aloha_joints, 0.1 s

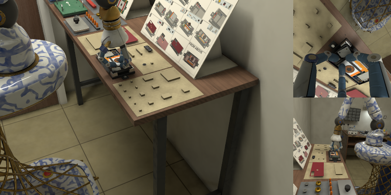R joints 10 25 4 136 -11 15 -101, 397 -39 832, 8 -3 -100, -27 96 -5, 20, tips 0 -17 133, 16 9 133, -16 9 133. Torso joints 526. Base. Camera 37 -980 1436, 35 72 -60, 89 -45 -2
[0.170, 0.439, 0.076, 2.367, -0.199, 0.255, -1.761, 0.14, 0.000, -0.017, 0.133, 0.016, 0.009, 0.133, -0.016, 0.009, 0.133, 0.526, 0.000, 0.000, 0.000]

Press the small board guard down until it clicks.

[0.218, 0.443, 0.110, 2.359, -0.192, 0.287, -1.804, 0.07, 0.000, -0.011, 0.133, 0.012, 0.006, 0.133, -0.012, 0.007, 0.133, 0.526, 0.000, 0.000, 0.000]
